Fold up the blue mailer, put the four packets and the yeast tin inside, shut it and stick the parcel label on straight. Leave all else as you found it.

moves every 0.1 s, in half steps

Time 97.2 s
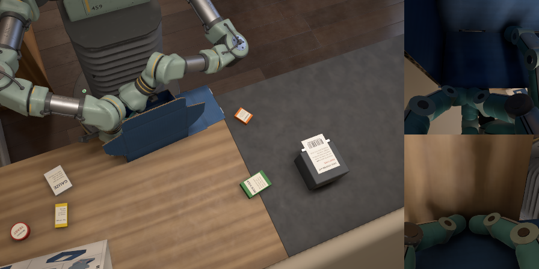C566 R455793364498600504512496599010t500484646i509501644m488509644e388718372 L451776376436565459573536443000t500501643i503492646m494494647e542762438

R496496499i500504501
R496488499500498500500t500498500i502505501m498499501
R498474499494492498500t500496501i506507502m496501502
R501460498491484495500t500495501i508508502m495501502
R504446495i507507502m496501501
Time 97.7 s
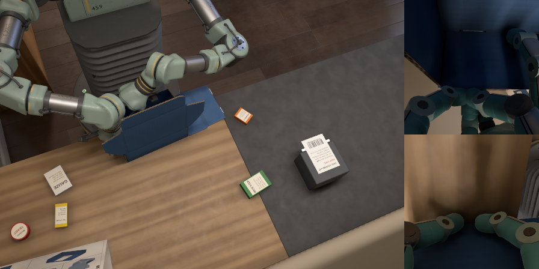C566 R454791364498600504510497599017t500482646i513506645m485510646e387716372 L451776376436565460573536443000t500500643i503492646m494494647e542762438

R504440493493490496500i504504501
R504452493
R501470496498498499500
R501486498
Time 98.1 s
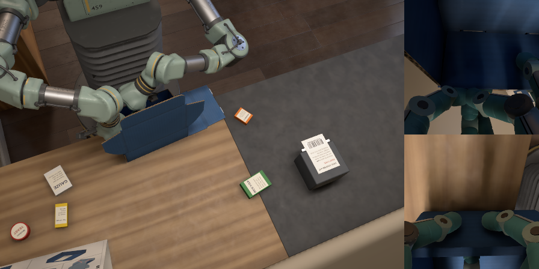C566 R455783363500600500505500600026t500479647i518511647m482511647e386712373 L451776377436565460573536443000t500500643i503492646m494494647e542762438

hold
hold
hold
R500482500501500498500
R501464498503500497500
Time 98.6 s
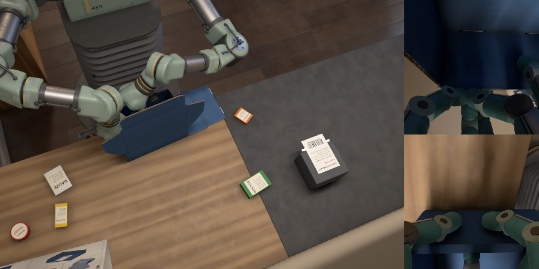C566 R455782363500600500504500600026t500479647i518511647m482511647e387711373 L451776377436565460573536443000t500500643i503492646m494494647e542762438

R502448499504500493500
R506442502507500489500
R515450506509500484500
R522464510512500480500
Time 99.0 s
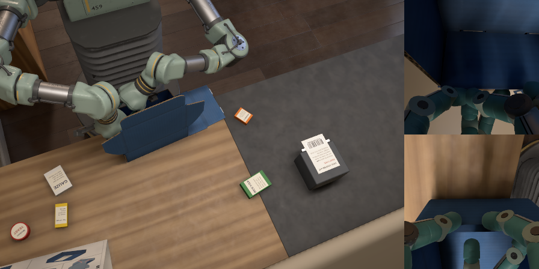C566 R456775363505600503504497600026t500479647i518511647m482511647e385708374 L451776377436565460573536443000t500500643i503492646m494494647e542762438

R520486510509500484500
R514506508
R505518505
R501522502
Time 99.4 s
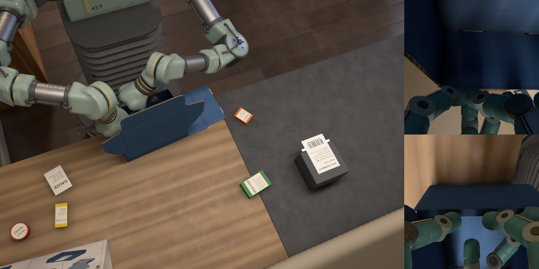C566 R459774364511599506504493600026t500479647i518511647m482511647e383710374 L451776377436565460573536443000t500500643i503492646m494494647e542762438

R499522502
R499526504
R499528504
R499532502
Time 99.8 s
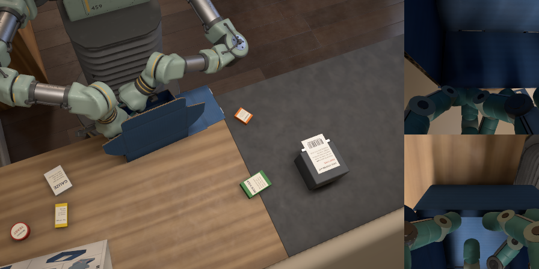C566 R459775364512599505504494600026t500479646i518511646m482511647e383711373 L451776376436565459574536443000t500500643i503492646m494494647e542762438

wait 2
R499532504t500499501i500499502
hold
Rt500501500i499498500m503498498
Rt500504498i495496498m508495496
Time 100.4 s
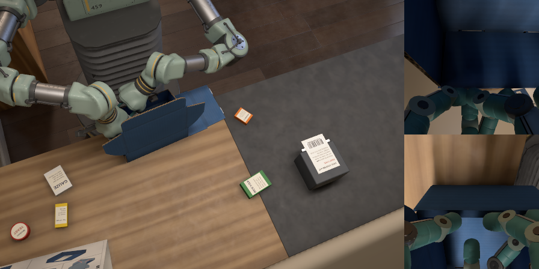C566 R459775364512599505504495600026t500480646i518511645m482510647e383711373 L451776376436565459574536443000t500500643i503492646m494494647e542762438

Rt500507498i492495497m510494495
R497530503t500509497i490493496m510494495 L496524505
R494530507t500511496i488492494m512493493
R492524506t500507498i492495496m507496496 L496522501
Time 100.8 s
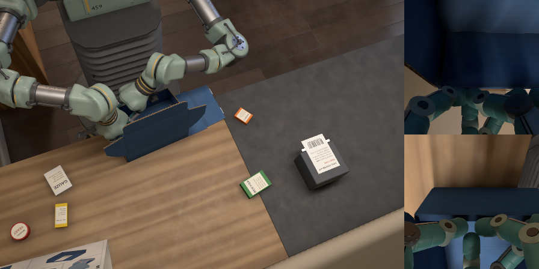C566 R459777364512599504504495600003t500490641i509505641m494503641e383712373 L451776376436566460573537443000t500500643i503492646m494494647e542762438

R490520506t500489506i510505505m488507506
R490512499t500484508i513507507
Rt500481509i514508508
Rt500484506i514508507
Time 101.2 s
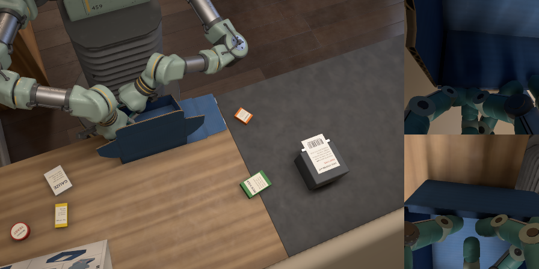C566 R459778364512599506503494600016t500482646i510507642m485509646e383713373 L451776376436565460573537443000t500500643i503492646m494494647e541762438

Rt500497501i515506506
R500498500500500500500i515506506 L500498500500500500500
R499498502t500505498i516505505
Rt500504498i516505505 L500498500
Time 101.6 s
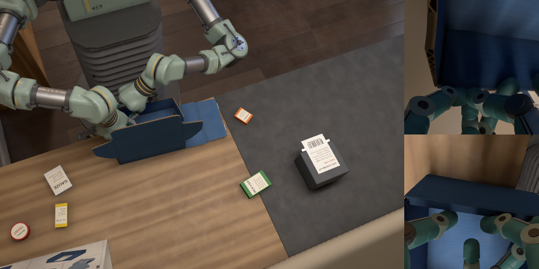C566 R459778364512599506504493600026t500475648i514511646m482510646e383713373 L450776376436565460573537443000t500500643i503492646m494494647e541762438

Rt500503499i514504503
Ri511503502
Rt500501500i508502502
R495504503i505501501 L499508504501500498500
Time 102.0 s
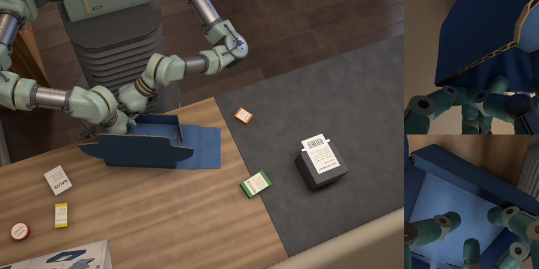C566 R459778364512599506503493600031t500479647i526513649m482510646e383713373 L451776376435565460573537442000t500501644i503493646m494495647e541762438

R493508502499502498500i502500500 L499520504503500497500
R491510502i500500499 L498524506505500495500
R493510502i499499500
Ri499499500
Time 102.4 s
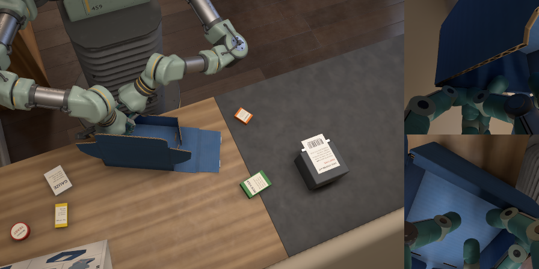C566 R458778364512599506504494600029t500479647i523512648m482510646e382713373 L450776376436565460573536442000t500501644i503492646m494494647e541762438

L501524504505500497500
Ri501499500
Ri501499500
Rt500498500i502500500m498501500 L499520504i466525463
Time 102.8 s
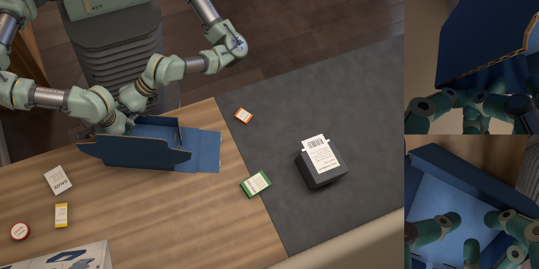C566 R458779364512599506504493600027t500479647i520512647m482510646e382713373 L451777376436566460573537443000t500500644i501491645m493495647e541762438

R500500500t500490500i510504500m491505500 L497506503t500479484i470523470m534520468
R504492499t500482500i520510499m484509500 L497486503t500494494i486513487m518511485
R508474500t500476500i529516498m478512500 L496454501t500509501i507504500m501499497
R510454503t500474500i537521496m476514500 L498430501t500512503i513500503m497495500
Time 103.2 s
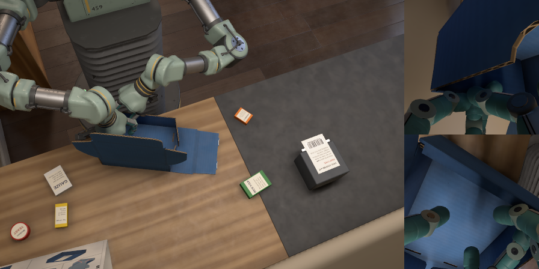C566 R458779364512599506504493600051t500466647i530516647m472516647e382713373 L451777376437567462574537443000t500503644i498491644m491498647e541761437

R509448505t500478500i532519495m479512500 L511414511i512499503m497495500
Ri512508499 L532410526501500498500t500506502i508499502
R503480503i497499502 L562410540502498494500i505502501
Ri491495503 L585414553504496487500
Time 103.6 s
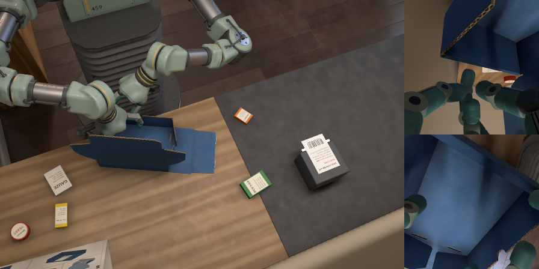C566 R459772364513599506504494600109t500440647i559534644m449529647e383710374 L454764378437568462574536444011t500514647i510491646m488494646e544753437

R510496503499500502500 L606432560509494475500
R519498507499500504500 L616456567512492464500
R532500511496500507500i498499501 L624482569517488453500
R544500514495500509500 L626504570519486447500
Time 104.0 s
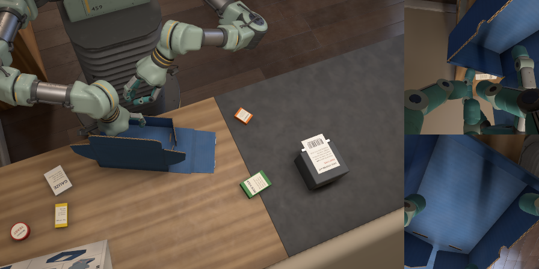C566 R462772364511599505504494600105t500440647i553530646m448530647e386709374 L470756387450578463581527448012t500514647i512493647m488493646e554739443

R550500514495502511500 L628516571522484442500
R552500514495502511500 L628524569523484440500
R552500514495502511500 L625526568523484440500
R550500514493502511500 L621526565522484442500
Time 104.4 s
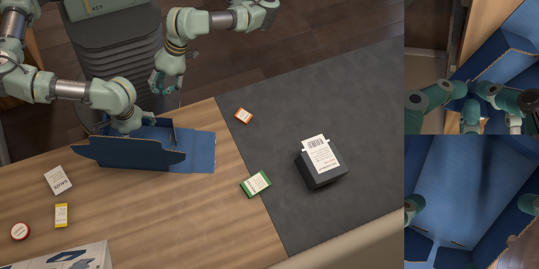C566 R468772366506600503505496600104t500440647i552530647m448530647e396707375 L488759396474591468589510456012t500514647i512493647m488493646e560725451

R546500515493502509500 L612524560519486445500
R542500514493502509500 L601520555518486449500
R530500510 L576514542513490460500
R519498507 L544508527
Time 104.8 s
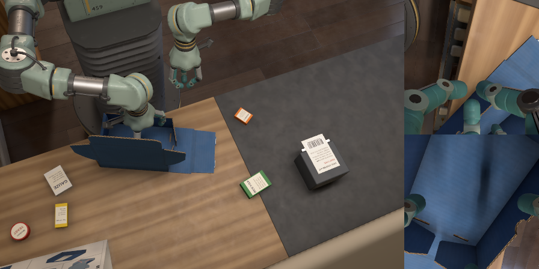C566 R476773368501600500506500600104t500440647i552530647m448530647e405706377 L507764406505597477592487463012t500514647i512493647m488493646e563716456

hold
L505500505
hold
hold
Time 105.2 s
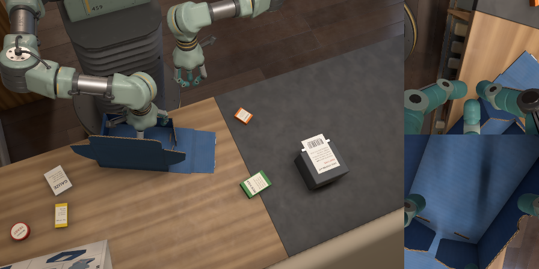C566 R477773368500600499506501600104t500440647i552530647m448530647e407706377 L510764407510597479592482464012t500514647i512493647m488493646e563715457

hold
hold
R497496503
R495496503
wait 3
R472520503502496501500t500498500i502501500m498501500
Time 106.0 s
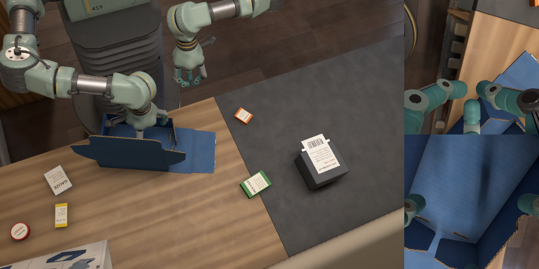C566 R477773368501600499506501600104t500440647i552530647m448530647e406706377 L510764407510597479592482464012t500514647i512493647m488493646e563714457

R453544504501494502500t500489500i509506500m491506500
R449572503t500483500i516510500m484510500
R464586503t500480498i518511498m482511498
R481588503500498500500
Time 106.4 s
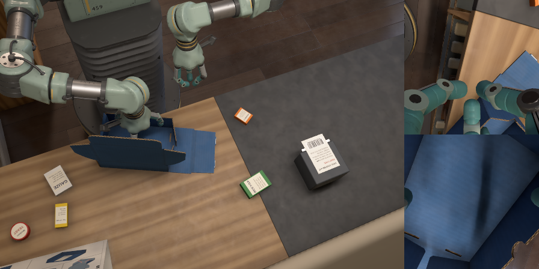C566 R471781368499600500504500600138t500423647i567539647m433539647e402710375 L510764407510597479592482464012t500514647i512493647m488493646e563715457

R493576504500498500500t500493499
R494552513500492500500t500497500
R490528520500484500500t500499500
R485510525500472500500i501500500
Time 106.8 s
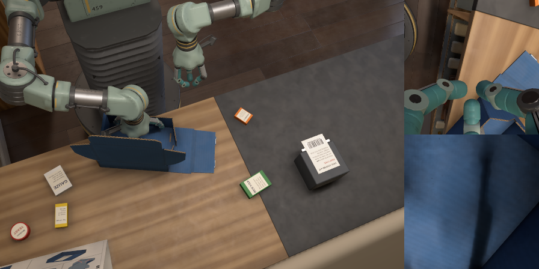C566 R470791369499600500501500600142t500416646i572542645m428542645e401716373 L510764407510597479592483464012t500514647i512493647m488493646e563715457

R480502528500462500500
R477498529500456500500
R476498529500454500500
R476496529500454500500
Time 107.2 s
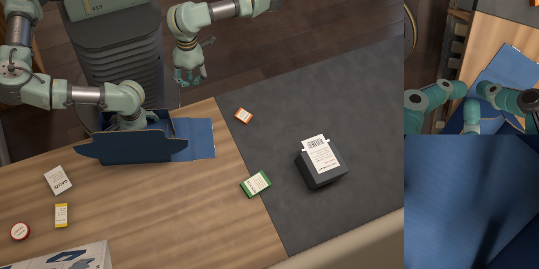C566 R467791373499600500484500599142t500416646i573542645m428542645e399716373 L510764407510597479592482464012t500514647i512493647m488493646e563715457

R477496529501458498500
R479496530501468498500
R481498530500480500500
R484498527500490500500
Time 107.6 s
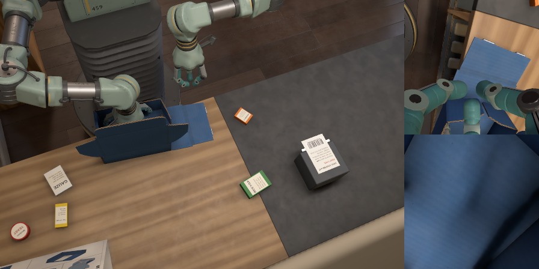C566 R464791377500600500463500593142t500416646i573542645m428542645e396715373 L510764407510597479592482464012t500514647i512493647m488493646e563715457

R487498523
R491498518
hold
hold
